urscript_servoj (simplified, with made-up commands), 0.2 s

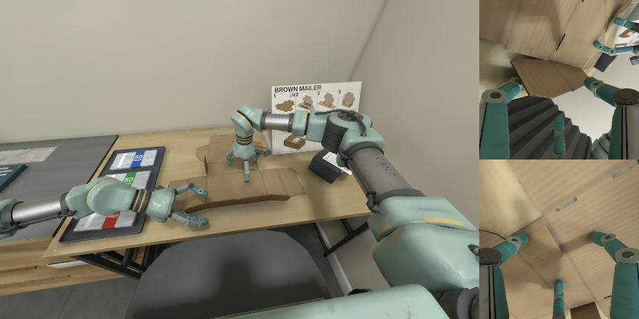R joints 86 20 -96 81 -123 99 90, 551 -89 17, 0 -1 -100, -52 86 -1, 112, tips 0 -63 147, 56 32 147, -56 31 147. L joints 74 61 -96 130 -88 34 13, 352 82 63, 1 -82 -57, 87 -27 41, 88, tips 0 52 147, 45 -26 147, -45 -26 147. Torso joints 296. Base. Camera 101 -10 533, 69 -9 -71, -13 -99 0
right: servoj([1.5028, 0.3540, -1.6759, 1.4217, -2.1517, 1.7279, 1.5723])
right: rq_move(55)
right: set_thumb([0.000, -0.063, 0.147])
right: set_index([0.056, 0.032, 0.147])
right: set_middle([-0.056, 0.031, 0.147])
left: servoj([1.2846, 1.0665, -1.6821, 2.2692, -1.5303, 0.5956, 0.2318])
left: rq_move(97)
left: set_thumb([0.000, 0.052, 0.147])
left: set_index([0.045, -0.026, 0.147])
left: set_middle([-0.045, -0.026, 0.147])
set_torso([0.296])
set_base([0.000, 0.000, 0.0000])

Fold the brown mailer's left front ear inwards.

right: servoj([1.4764, 0.3523, -1.6765, 1.4101, -2.1571, 1.7052, 1.5781])
right: set_index([0.049, 0.035, 0.148])
right: set_middle([-0.059, 0.032, 0.147])
left: servoj([1.2931, 1.0545, -1.6260, 2.1570, -1.3746, 0.6831, 0.0484])
left: set_index([0.045, -0.025, 0.147])
left: set_middle([-0.044, -0.025, 0.146])
set_base([0.000, 0.000, -0.0001])
